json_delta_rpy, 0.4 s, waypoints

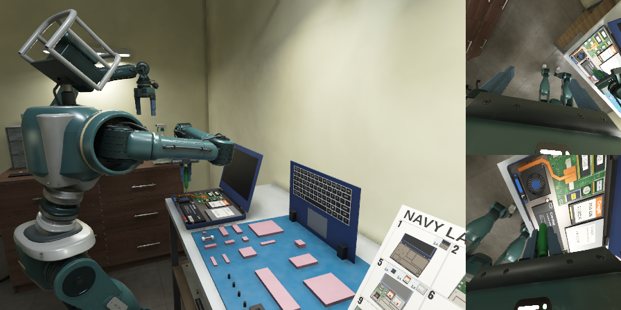R 427 -74 139, 0 0 -100, 82 -57 0, 17. L 472 250 406, 0 0 -100, 0 -100 0, 110. Base. Camera -335 -930 490, 77 60 -21, 62 -79 -1

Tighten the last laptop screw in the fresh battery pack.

{"right": {"position": {"x": -13.9, "y": -10.8, "z": 0.1}, "rotation": {"roll": 0.0, "pitch": -0.1, "yaw": 48.4}, "grip": 0.00}, "left": {"position": {"x": 0.1, "y": 0.1, "z": -0.8}}, "base": {"forward": -0.1, "left": -0.4, "turn_left": 0.0}}
